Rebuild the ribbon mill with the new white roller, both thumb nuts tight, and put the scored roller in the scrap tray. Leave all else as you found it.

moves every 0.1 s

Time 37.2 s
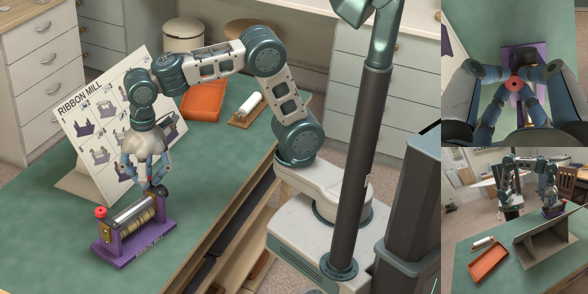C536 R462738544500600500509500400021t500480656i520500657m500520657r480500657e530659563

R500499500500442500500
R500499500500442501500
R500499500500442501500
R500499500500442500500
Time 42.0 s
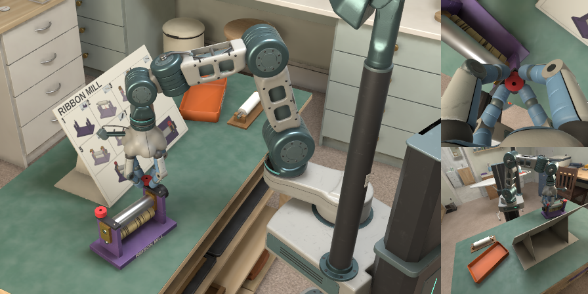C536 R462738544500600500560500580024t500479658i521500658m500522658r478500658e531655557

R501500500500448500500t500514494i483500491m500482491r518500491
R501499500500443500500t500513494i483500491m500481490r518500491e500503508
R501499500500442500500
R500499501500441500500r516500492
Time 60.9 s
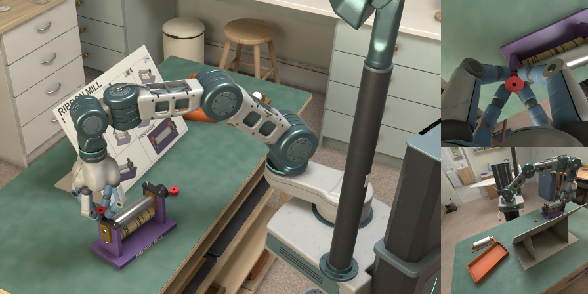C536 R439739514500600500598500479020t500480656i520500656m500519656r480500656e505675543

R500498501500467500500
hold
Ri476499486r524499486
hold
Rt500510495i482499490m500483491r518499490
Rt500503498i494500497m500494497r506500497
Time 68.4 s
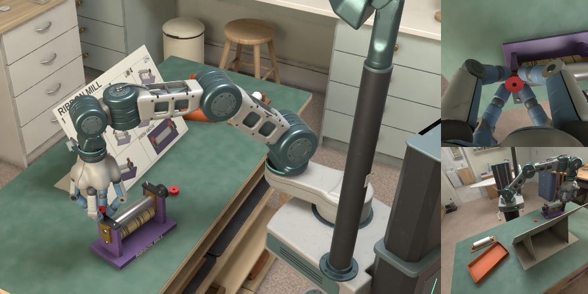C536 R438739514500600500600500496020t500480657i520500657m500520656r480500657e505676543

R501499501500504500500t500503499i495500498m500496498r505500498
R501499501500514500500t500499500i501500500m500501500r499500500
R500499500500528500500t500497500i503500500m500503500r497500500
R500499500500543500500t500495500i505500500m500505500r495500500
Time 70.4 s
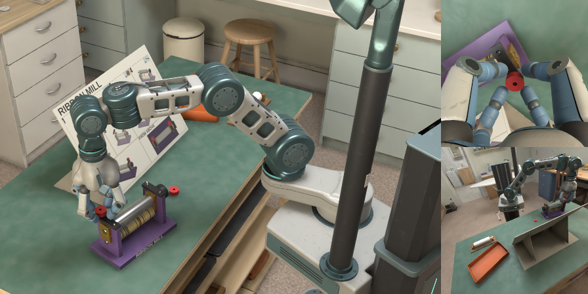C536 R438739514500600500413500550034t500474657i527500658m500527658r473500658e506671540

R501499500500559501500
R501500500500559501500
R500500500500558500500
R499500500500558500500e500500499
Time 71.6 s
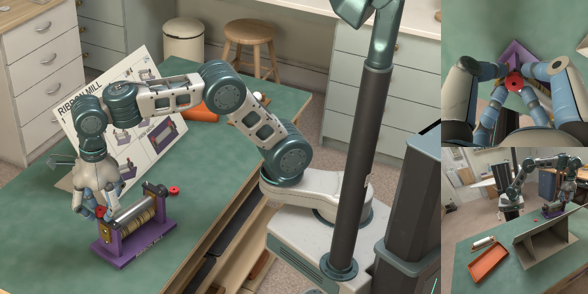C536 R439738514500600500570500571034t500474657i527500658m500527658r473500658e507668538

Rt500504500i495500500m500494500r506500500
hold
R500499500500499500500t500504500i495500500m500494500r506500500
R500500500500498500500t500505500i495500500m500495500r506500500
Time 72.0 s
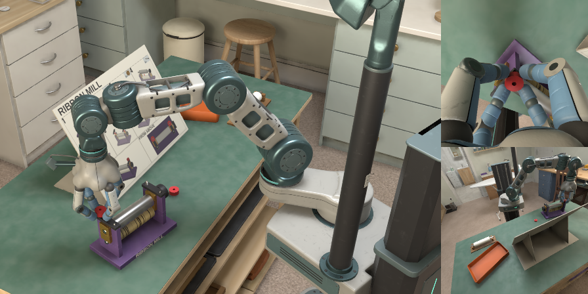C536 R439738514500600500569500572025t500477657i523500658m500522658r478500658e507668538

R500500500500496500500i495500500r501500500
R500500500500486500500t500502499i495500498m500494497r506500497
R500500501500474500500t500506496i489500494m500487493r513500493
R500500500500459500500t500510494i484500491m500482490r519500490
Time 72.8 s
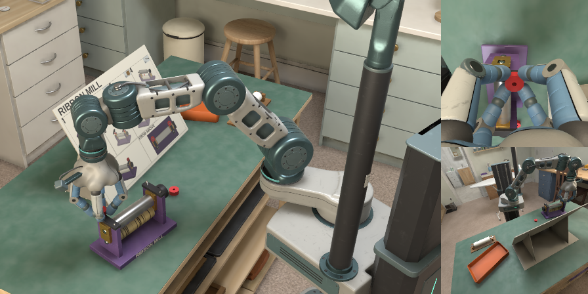C536 R438739514500600500476500597021t500479656i520500657m500519657r480500657e506669539

R500499500500442500500e500505505
R501499500500441500500
R501499500500441500500
R501499500500442500500
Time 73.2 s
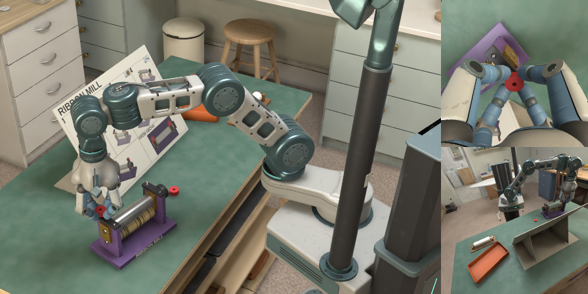C536 R438739514500600501411499545021t500480656i520500657m500519657r480500657e506671540

R501499500500442499500
R501499501500442499500
R501499501500442500500
R501499501500442500500
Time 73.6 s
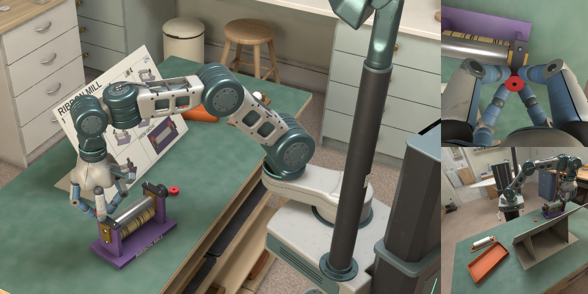C536 R438739514499600500408499462021t500480656i520500657m500519657r480500657e506672541

R501499501500442499500
R501499501500441499500
R501499501500441500500
R501499501501442500500
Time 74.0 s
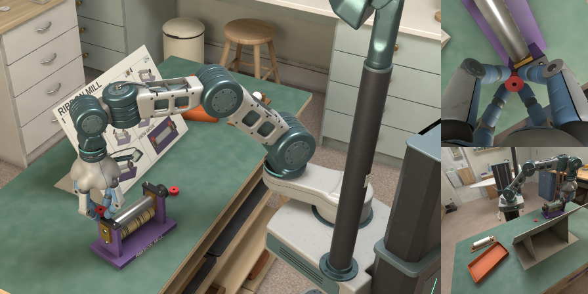C536 R438739514500600500469500405021t500480656i520500657m500519657r480500657e505673542

R501499501501442500500
R501499501500442500500
R501499501500442500500
R500499501500442500500
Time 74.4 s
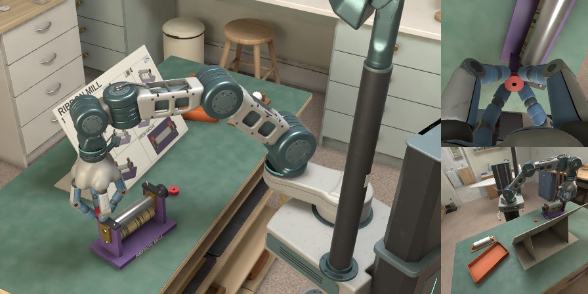C536 R439738514500600500552500414021t500480656i520500657m500519657r480500657e505674542

R500499501500442500500
R500499501500442500500
R500499501500446501500
R500499501500466501500
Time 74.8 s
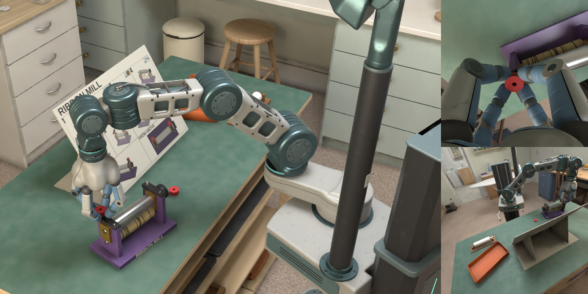C536 R439738514500600500598500481021t500480656i520500657m500519657r480500657e505675543

R500499501500487500500
hold
hold
R500499501500502501500t500507497i487500494m500486493r514500493
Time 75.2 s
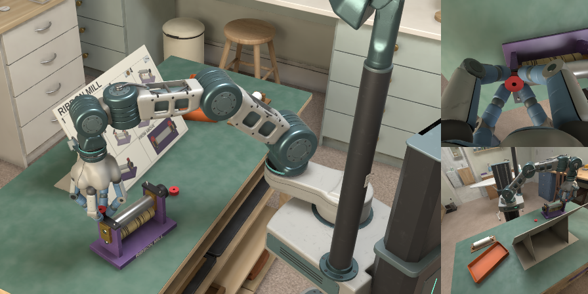C536 R439738514500600500600500493021t500479656i520500657m500519657r480500657e505675543

R500499501500504501500t500502499i496500498m500495498r505500498
R500499501500514500500t500499500i501500500m500501500r499500500
R500499501500528500500t500497500i503500500m500503500r497500500
R500499500500543500500t500496500i504500500m500504500r496500500
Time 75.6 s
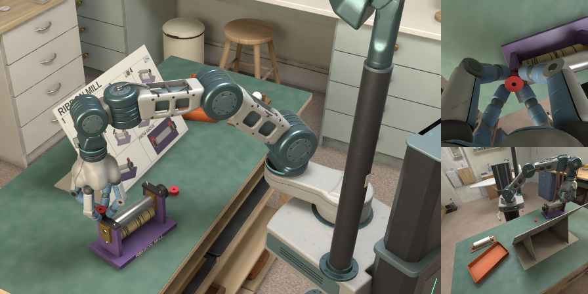C536 R439738514500600500596500472025t500478656i521500657m500522658r477500658e505675543

R500500500500553500500e500501500
R500500499500557500500t500499500
R500500500500558500500t500501500
R500500500500559500500t500501500i501500500m500503500r498500500
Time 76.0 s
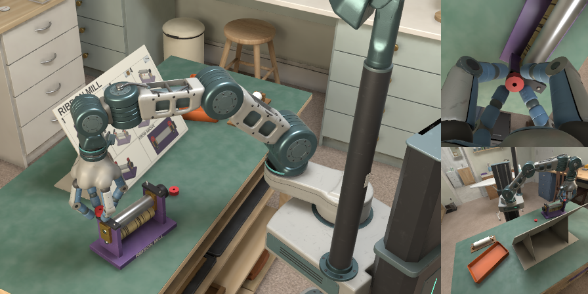C536 R438738515500600500545500411030t500475657i525500657m500524658r475500658e505674542

R500500500500559500500t500499500i502500500
R500500500500558500500t500498501
R500500500500558500500
R501500500500558500500
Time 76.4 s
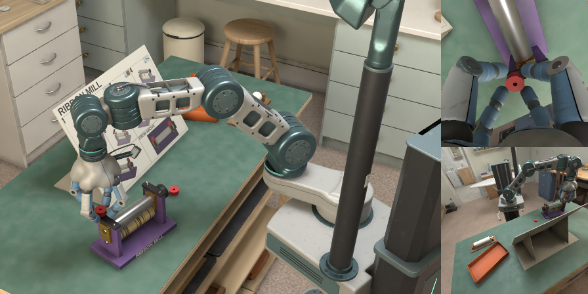C536 R438738514500600500462500408034t500474657i526500657m500527658r473500658e505673541

R501500500500559500500
R500499500499559500500
R500500500499558500500
R500500500500558500500
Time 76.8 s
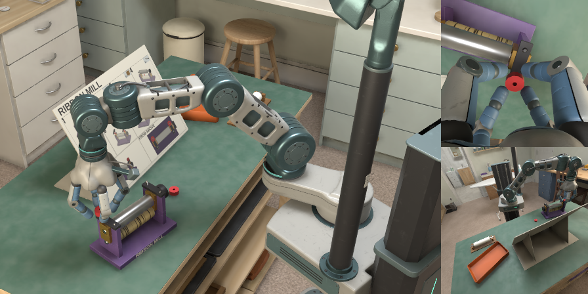C536 R439738514500600500405500469034t500473658i527500657m500527658r473500658e506672541

R500499500500559500500
R500500500500559500500e500500500
R500500501500558500500
R500500501500558500500
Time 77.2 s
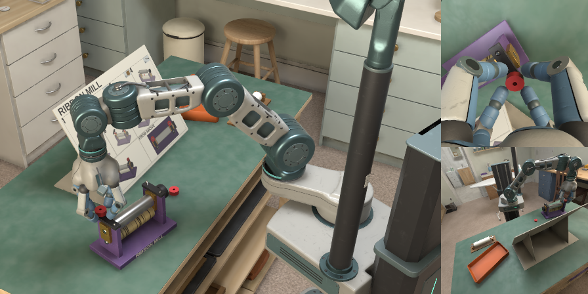C536 R439738515500600500415500553034t500473658i527500657m500527658r473500658e506671540

R500500499500558501500
R500500500500559501500
R501499501500559500500
R500499500499558500500
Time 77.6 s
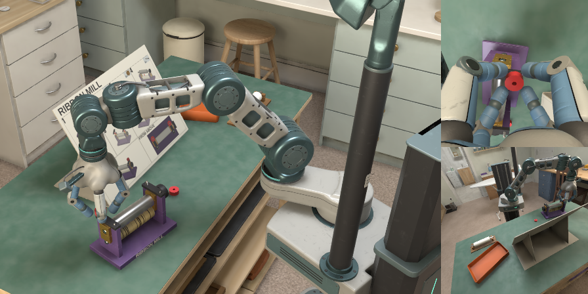C536 R439738514500600500485500599034t500473658i527500657m500527658r473500658e506670539

R500500500500558500500
R500500500500559500500
R500500500500555500500
R500500500500535500500
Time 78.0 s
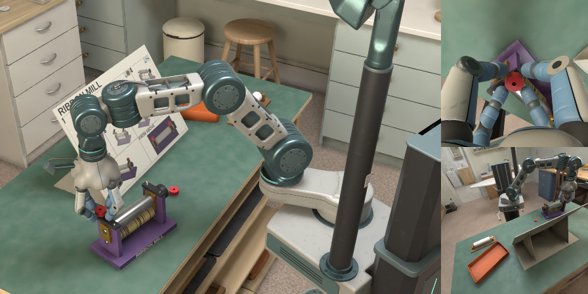C536 R438738514500600500564500577034t500474658i527500657m500527658r473500658e506668538

hold
hold
hold
Rt500505500i496500500m500494500r506500500
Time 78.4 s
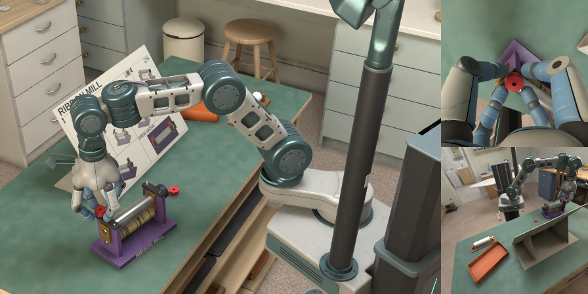C536 R438738514500600500572500569034t500474658i526500657m500527658r473500658e506668538

R501499500500499500500
R501499501500498500500t500505500i496500501m500494500r506500500
R500500501500496500500i496500501m500494500r506500500
R500500501500486500500t500500499i495500500m500498499r501500499
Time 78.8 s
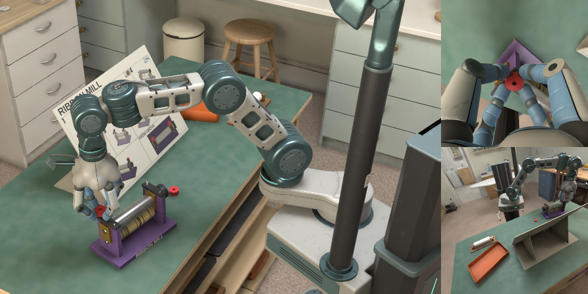C536 R439738514500600500568500573025t500478658i522500658m500521659r478500659e507668538

R500500500500474500500t500504498i496500498m500495497r505500497
R500501500500459500500t500509496i490500494m500489494r512500494
R500500500500448500500t500513495i484500491m500482491r519500491e499505505
R500499500500443500500t500513494i482500490m500481490r520500490
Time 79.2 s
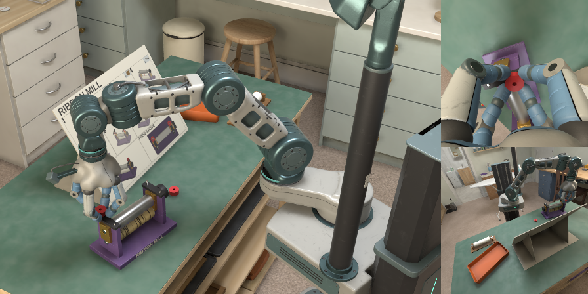C536 R439738514500600500511500599022t500479657i521500657m500520657r480500657e506669539

R500499500500442500500i483500491
R500499500500442500500m500482491
R500499500500441500500
R500499500500441500500
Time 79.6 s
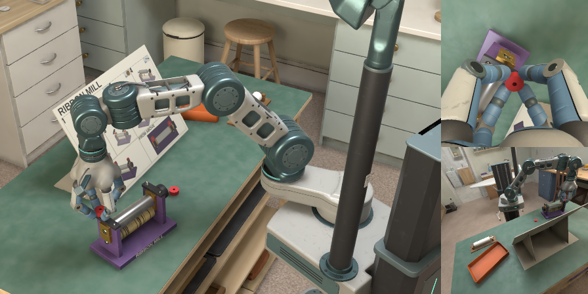C536 R438738514500600501432500573022t500479657i521500657m500520657r480500657e506670540

R501499500500442500500
R501499500500442500500e499505504
R501499500500442500500
R501499500500442499500
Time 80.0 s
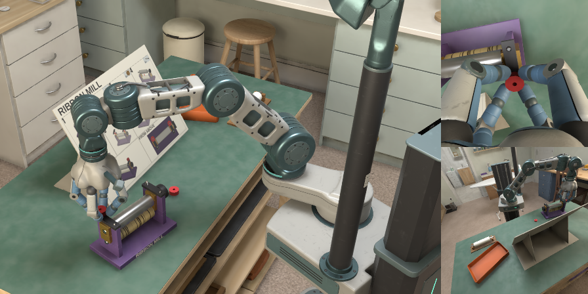C536 R438738514499600500400499496022t500479657i521500657m500520657r480500657e506672541

R501499500500442499500
R501499501500441500500
R501499501500441500500
R501499500500442500500
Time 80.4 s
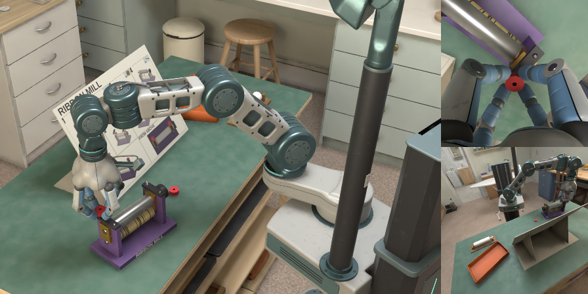C536 R438738514500600500438500422022t500479657i521500657m500520657r480500657e506673542

R501499500500442499500
R501499501500442500500
R501499501500442500500
R501499501500442500500
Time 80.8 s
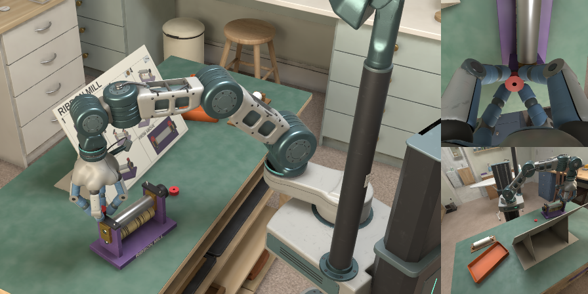C536 R438738514500600500519500402022t500479657i521500657m500520657r480500657e505674543

R501499501501442500500
R501499501501442500500
R501499501500442500500
R501499501500442500500
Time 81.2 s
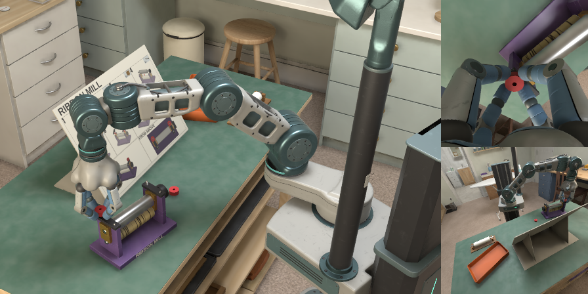C536 R438738514500600500587500450021t500479657i521500657m500520657r480500657e505675543

R501499501500446500500
R500499501500465500500
hold
hold
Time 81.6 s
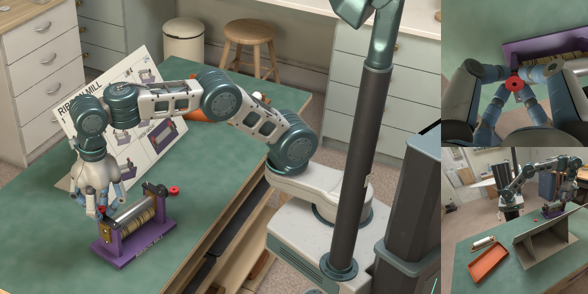C536 R438738514500600500599500489021t500479657i521500657m500520657r480500657e505676543

hold
Rt500506498i491500497m500490496r510500496
R500499501500503500500t500499500i501500500m500501500r501500500
R500499501500514500500t500498500i502500500m500502500r498500500
R500500501500528500500t500496500i504500500m500504500r496500500
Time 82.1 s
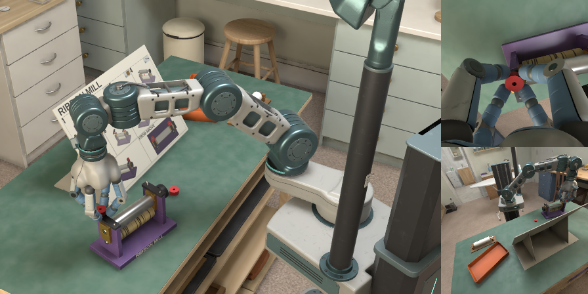C536 R439738514500600500598500481025t500478657i522500657m500522658r478500658e505675543

R500500500500543500500e501500500
R500500500500553500500i502500500m500503500
R501500500500557500500t500498500i502500500m500503500r497500500
R501499500500558500500e501499500
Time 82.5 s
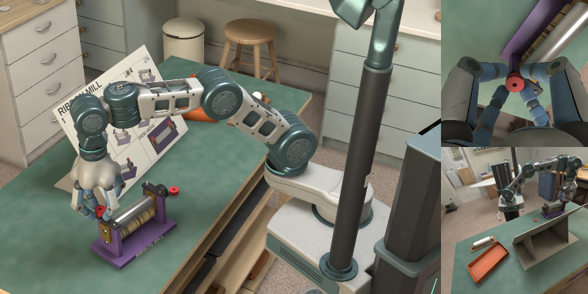C536 R438738515500600500561500421032t500474657i525500657m500525658r475500658e505674543

R500499499500559500500
R500500500500559500500i501500500
R500500500500558500500
R500500500500558500500
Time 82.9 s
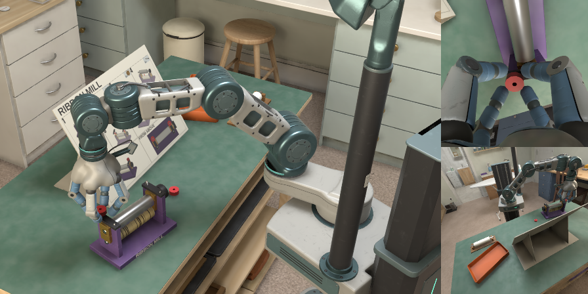C536 R439738514499600500479500402034t500473657i526500657m500527658r473500658e506674542

R500500501500559500500
R500500500500559500500
R500500500499558500500
R500500500499558500500
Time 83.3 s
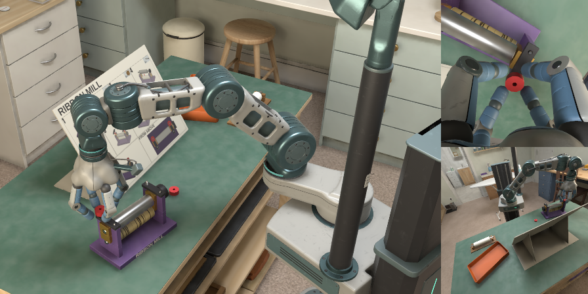C536 R439738514500600500412500452034t500473657i527500657m500527658r473500658e506673541

R500500501500558500500
R501499499500558500500
R500499500500559500500
R500499501499559500500
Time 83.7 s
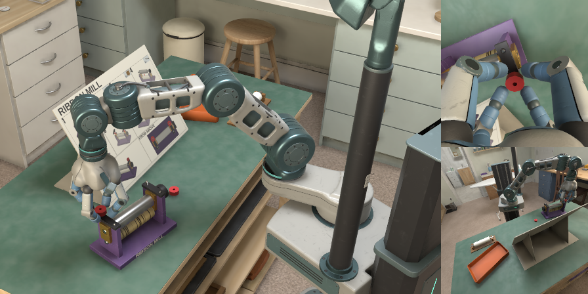C536 R439738514500600500407500536034t500473657i527500657m500527658r473500658e506671540

R500501500500558500500
R500500500500558500500
R500499500500558500500e501499500
R501499501500559500500
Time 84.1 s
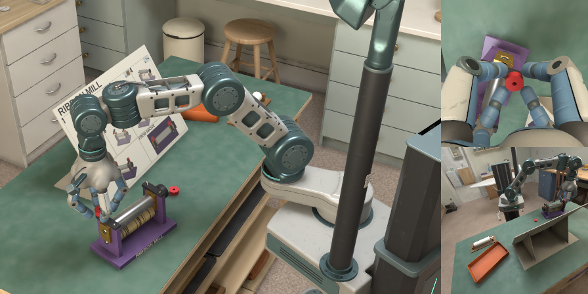C536 R438738514500600500466500594034t500473657i527500657m500527658r473500658e506670540

R501500500500559500500
R500500499500558501500
R500500500500558501500
R500499500500555500500
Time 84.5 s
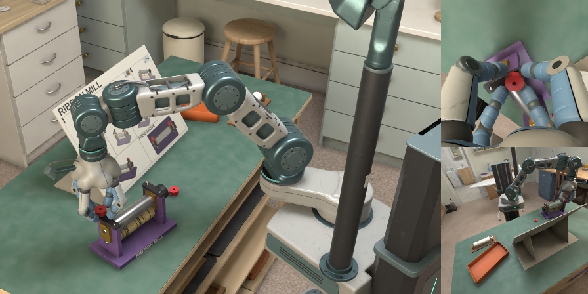C536 R439738514500600500550500587034t500473657i527500657m500527658r473500658e507669539

R500500500500535500500
R500500500500513500500
hold
hold
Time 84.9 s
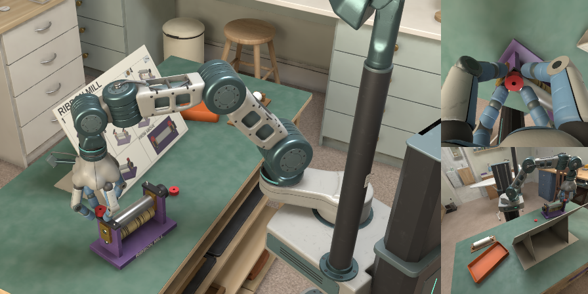C536 R439738514500600500574500567034t500473657i527500657m500527658r473500658e507668538

R500500500500499500500t500505500i496500500m500495500r506500500
R500500500500498500500
R500500500500498500500t500505500i496500500m500495500r506500499
R500500500500496500500t500501500i496500500m500494500r506500499
